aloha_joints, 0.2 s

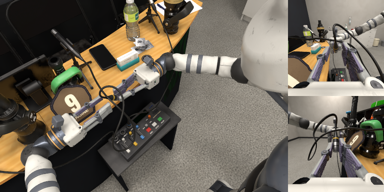R joints 75 18 116 56 -27 -59 81, 512 63 379, -1 100 4, 100 1 0, 17. L joints 75 39 119 53 160 81 -102, 509 141 394, 1 -100 4, -100 -1 -4, 36. Torso joints 401. Camera 155 253 925, 44 -36 -82, -67 -74 -3
[1.314, 0.687, 2.078, 0.919, 2.794, 1.412, -1.787, 0.30, 1.308, 0.319, 2.026, 0.971, -0.466, -1.035, 1.407, 0.14, 0.401]

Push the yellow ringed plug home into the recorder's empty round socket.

[1.308, 0.681, 2.081, 0.926, 2.797, 1.402, -1.793, 0.30, 1.308, 0.319, 2.027, 0.971, -0.465, -1.037, 1.406, 0.00, 0.401]
